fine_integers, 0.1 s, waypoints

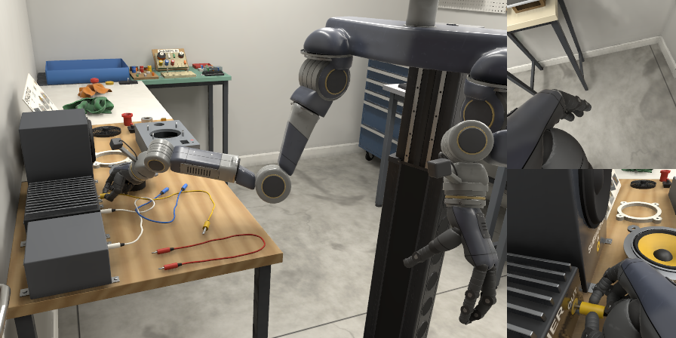R 505 -614 35, 58 -25 -78, -39 -92 0, 2, tips 15 35 106, 18 59 109, 7 45 63, -10 43 56, -22 41 51. L 375 280 163, 29 -34 -89, -13 -94 31, 96, tips 15 12 123, 21 -106 124, 4 -106 125, -13 -107 122, -28 -104 102. Base. Camera 1023 516 613, -64 -66 -38, -72 69 3
50549,-61364,3491,27850,-5712,9889,183,1472,3514,10626,1817,5888,10942,666,4504,6313,-1035,4265,5636,-2211,4149,5087,37472,27992,16284,27652,-1141,4458,9600,1502,1200,12308,2112,-10569,12423,395,-10623,12529,-1256,-10685,12156,-2816,-10440,10220,0,0,0

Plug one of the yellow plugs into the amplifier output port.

51904,-61777,3511,27919,-5672,9904,31,2123,6338,8480,2522,2961,8412,667,4511,6303,-1045,4279,5622,-2172,4153,5076,37615,27884,16260,27662,-1146,4458,9600,1502,1200,12308,2112,-10569,12423,395,-10623,12529,-1256,-10686,12156,-2816,-10440,10220,41,27,4
